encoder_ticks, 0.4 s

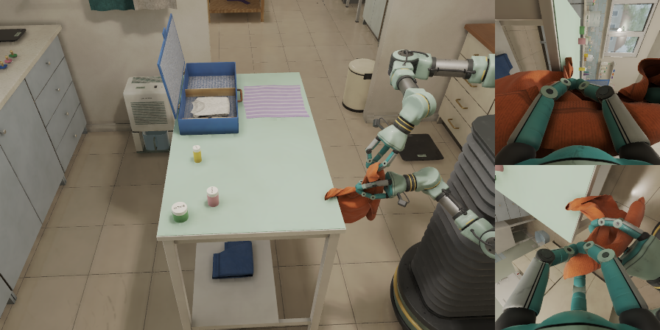R joints 87 23 -88 110 85 -94 -53, 560 -12 988, 51 19 -84, -85 21 -47, 0, tips 0 -5 145, 7 1 147, -6 9 148. L joints 23 5 -59 98 -33 -77 -57, 576 -12 885, 100 1 -10, 8 50 86, 0, tips 0 3 148, 5 -5 148, -5 -5 148. Torso joints 376. Base. Camera 999 952 1855, -2 -75 -66, -100 4 -1
3039,2309,1044,3301,3014,975,1450,0,0,-5,145,7,1,147,-6,9,148,2305,2108,1382,3160,1675,1176,1399,0,0,3,148,5,-5,148,-5,-5,148,376,0,0,2048

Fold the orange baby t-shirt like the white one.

3044,2311,1043,3309,3019,970,1458,47,0,22,125,-31,-18,109,31,-18,109,2301,2111,1375,3173,1680,1166,1398,55,0,-30,122,-33,19,108,32,19,108,376,0,0,2048
